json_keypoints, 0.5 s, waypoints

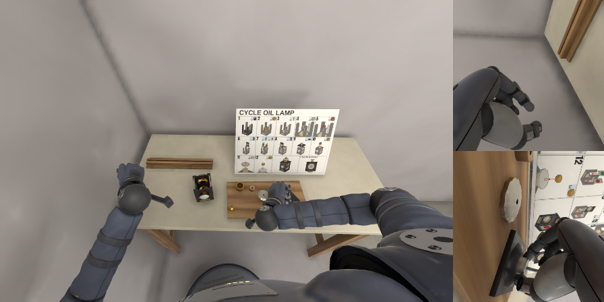R 366 -327 36, -3 -80 -60, 100 -4 0, 10, tips 15 29 124, 16 64 125, 7 44 72, -10 40 64, -21 39 57. L 497 257 157, 24 66 -71, -97 24 -10, 6, tips 15 -32 124, 15 -63 125, 6 -43 74, -10 -41 66, -22 -39 59. Camera 124 -17 707, 61 -14 -78, -22 -97 0
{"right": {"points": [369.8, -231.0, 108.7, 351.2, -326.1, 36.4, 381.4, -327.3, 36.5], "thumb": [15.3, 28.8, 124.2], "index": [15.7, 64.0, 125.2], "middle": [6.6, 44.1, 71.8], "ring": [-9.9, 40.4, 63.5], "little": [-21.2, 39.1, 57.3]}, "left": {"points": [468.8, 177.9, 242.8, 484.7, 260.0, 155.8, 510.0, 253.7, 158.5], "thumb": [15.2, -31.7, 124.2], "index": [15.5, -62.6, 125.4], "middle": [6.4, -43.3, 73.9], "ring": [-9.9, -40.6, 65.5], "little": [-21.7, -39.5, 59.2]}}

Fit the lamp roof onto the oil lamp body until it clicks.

{"right": {"points": [368.6, -206.5, 158.0, 363.9, -302.5, 85.5, 383.8, -301.4, 85.5], "thumb": [16.1, 46.7, 119.1], "index": [17.8, 48.1, 120.0], "middle": [6.7, 44.1, 67.0], "ring": [-9.9, 40.4, 59.2], "little": [-20.9, 39.6, 53.7]}, "left": {"points": [468.8, 177.9, 242.9, 484.6, 260.1, 155.8, 510.1, 253.8, 158.6], "thumb": [15.2, -31.6, 124.3], "index": [15.2, -61.7, 125.3], "middle": [6.3, -43.3, 74.0], "ring": [-10.0, -40.6, 65.3], "little": [-21.5, -39.5, 59.3]}}
